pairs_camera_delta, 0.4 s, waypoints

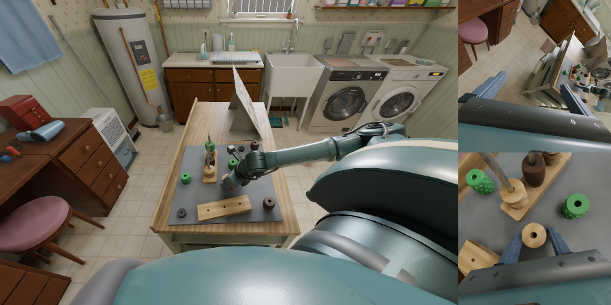R -4 112 657, -40 38 83, 62 -55 56, 54. L -523 182 137, 0 -7 100, 89 -46 -3, 110. Base. Head -32 44. Camera 573, 0 -72 -70

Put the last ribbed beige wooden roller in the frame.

R: position x=-2 y=+3 z=+4 grip=-19 | L: position x=+0 y=+0 z=+0 | base forward=+0 left=+0 turn_left=+0.0 | head pan=+0.1 tilt=+0.0
